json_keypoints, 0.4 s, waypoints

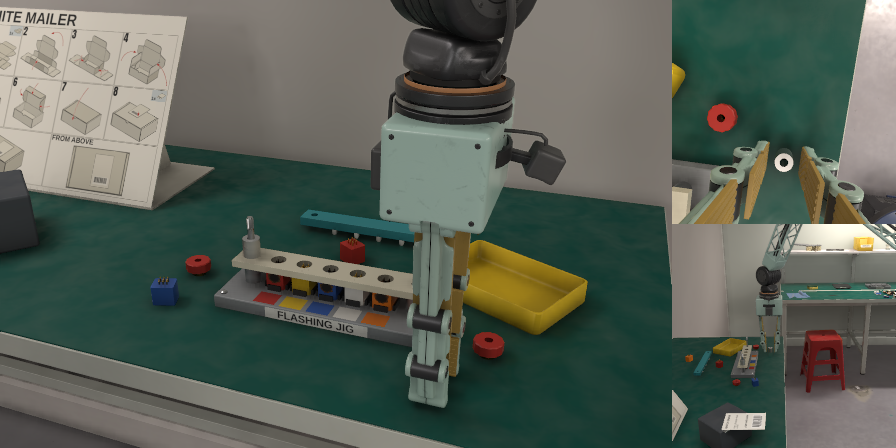R 633 -543 29, 0 0 -100, -100 0 0, 37. Camera 109 -652 416, 84 33 -42, 36 -93 -1
{"arm": {"points": [632.9, -543.7, 148.7, 661.4, -543.1, 28.7, 604.6, -543.3, 28.7]}}

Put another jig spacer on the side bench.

{"arm": {"points": [640.9, -524.5, 187.4, 669.4, -523.9, 67.4, 612.6, -524.1, 67.4]}}
